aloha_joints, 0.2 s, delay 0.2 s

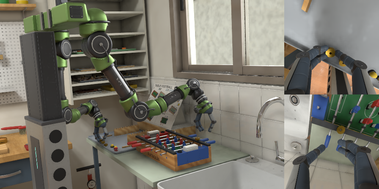R joints 12 22 88 -36 -90 -121, 601 -395 157, 0 0 -100, -22 98 0, 31, tips 0 -25 146, 12 24 146, -12 24 147. L joints 32 -11 106 40 -102 84, 366 319 23, 0 0 -100, 34 -94 0, 16, tips 0 16 145, 12 -16 146, -12 -16 146. Torso joints 749. Base. Camera -653 -1521 589, 60 79 -13, 79 -61 -7
[0.563, -0.198, 1.851, 0.695, -1.773, 1.458, 0.12, 0.000, 0.016, 0.145, 0.012, -0.016, 0.146, -0.012, -0.016, 0.146, 0.206, 0.392, 1.530, -0.625, -1.579, -2.117, 0.25, 0.000, -0.025, 0.146, 0.012, 0.024, 0.146, -0.012, 0.024, 0.147, 0.749, 0.000, 0.000, 0.000]

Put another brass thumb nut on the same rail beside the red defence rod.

[0.438, -0.207, 1.963, 0.711, -1.757, 1.627, 0.00, 0.000, 0.007, 0.142, 0.012, -0.009, 0.144, -0.012, -0.008, 0.143, 0.206, 0.392, 1.529, -0.625, -1.579, -2.117, 0.25, 0.000, -0.025, 0.145, 0.012, 0.023, 0.146, -0.012, 0.024, 0.147, 0.749, 0.000, 0.000, 0.000]
